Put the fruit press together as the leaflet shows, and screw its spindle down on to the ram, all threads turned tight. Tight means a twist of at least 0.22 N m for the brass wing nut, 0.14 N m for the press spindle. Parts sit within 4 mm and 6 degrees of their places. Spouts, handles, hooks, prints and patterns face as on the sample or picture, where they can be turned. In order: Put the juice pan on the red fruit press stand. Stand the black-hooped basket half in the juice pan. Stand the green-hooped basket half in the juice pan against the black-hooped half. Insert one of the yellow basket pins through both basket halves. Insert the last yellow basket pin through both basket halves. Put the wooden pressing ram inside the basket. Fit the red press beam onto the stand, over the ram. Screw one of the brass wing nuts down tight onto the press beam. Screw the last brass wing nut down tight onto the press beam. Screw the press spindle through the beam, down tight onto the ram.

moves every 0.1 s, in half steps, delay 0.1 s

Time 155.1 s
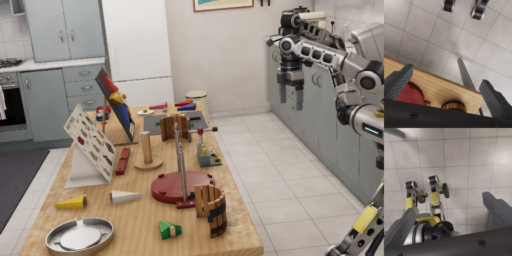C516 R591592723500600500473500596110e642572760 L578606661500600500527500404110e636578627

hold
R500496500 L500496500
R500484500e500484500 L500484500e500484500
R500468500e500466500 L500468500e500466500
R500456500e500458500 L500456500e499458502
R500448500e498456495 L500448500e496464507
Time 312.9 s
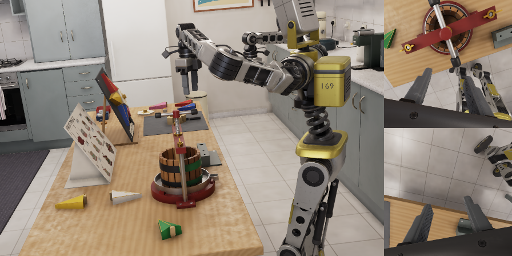C516 R561618816500600500552500415052e631569833 L490590679500600499549501587052e518556617

L496502562
L496502584
L496500600
L496500605
R500500500 L497500598e479474584
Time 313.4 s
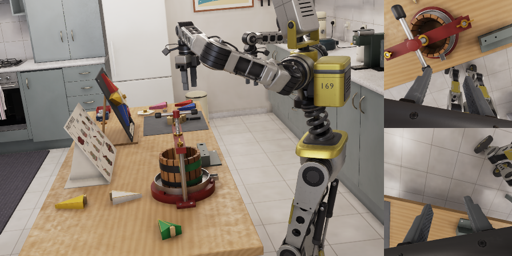C516 R561618816500600500552500415052e631569833 L489590703500600499549501587052e511549636

L496500587e486478577
L498502563
L499502540
L499500518
L500500504
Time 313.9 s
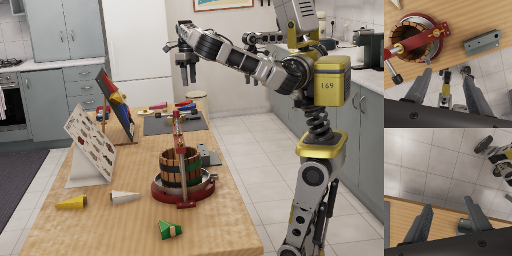C516 R561618816500600500552500415052e631569833 L488590718500600499549501587052e508546650

hold
hold
hold
hold
hold
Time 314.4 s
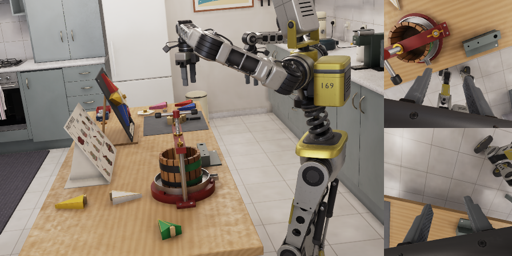C516 R561618816500600500552500415052e631569833 L488590718500600499549501587052e508546650

hold
hold
hold
hold
hold
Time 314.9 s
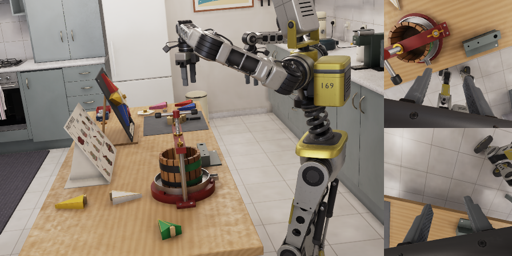C516 R561618816500600500552500415052e631569833 L488590718500600499549501587052e508546650

done
